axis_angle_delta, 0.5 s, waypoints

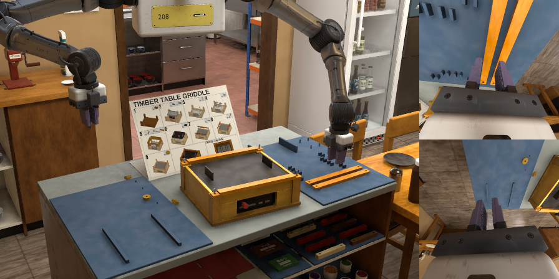R 341 -339 331, 0 0 -100, -41 91 0, 15. L 291 512 84, 0 0 -100, 96 26 0, 28. Base. Camera 1774 -363 846, -89 24 -38, 26 97 0

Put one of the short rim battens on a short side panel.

right position: 0.0 0.0 0.0
left position: 0.1 -0.2 -6.2; rotation: 0.69 -0.43 0.58 0.1
base: 0.0 0.0 0.0
